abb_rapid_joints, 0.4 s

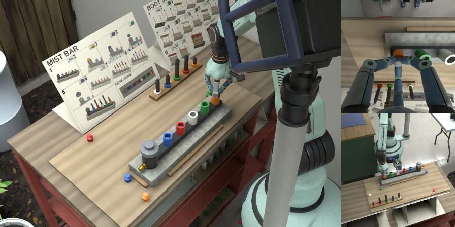R joints 25 17 117 5 40 -88, 374 -174 132, -1 1 -100, 50 87 0, 13, tips 0 -15 146, 13 8 145, -12 7 146. Torso joints 291. Base. Camera -176 682 1082, 46 -51 -73, -74 -67 0
MoveAbsJ [24.5,17.2,117.1,4.6,39.9,-88.3], vmax, fine, tool0;
g_MoveTo 13.3;
Set_thumb [0.0,-14.9,145.7];
Set_index [12.7,7.6,145.1];
Set_middle [-12.5,7.0,145.7];
Set_torso [290.6];
Set_base [0.0,0.0,0.0];

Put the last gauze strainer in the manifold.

g_MoveTo 18.6;
Set_thumb [0.0,-18.9,146.0];
Set_index [15.4,9.8,145.7];
Set_middle [-15.6,8.7,146.0];
Set_base [-0.2,0.1,0.0];
